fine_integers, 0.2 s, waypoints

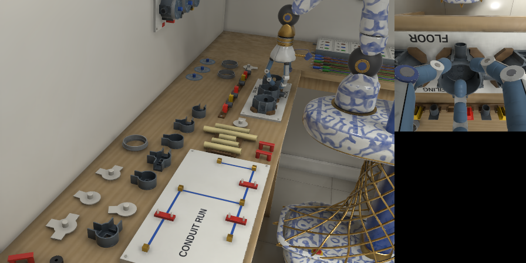R 339 -7 75, -1 0 -100, 51 86 -1, 29, tips 0 -22 147, 20 11 147, -20 11 147. Base. Camera 255 1476 655, 22 -84 -49, -96 -28 5
33908,-706,7529,-8304,-30189,92,2894,0,-2214,14703,1957,1140,14705,-1951,1145,14697,0,0,0

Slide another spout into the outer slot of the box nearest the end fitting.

36786,140,9529,-8311,-30150,85,2924,0,-2223,14701,1970,1163,14702,-1968,1169,14695,-3,-58,-1
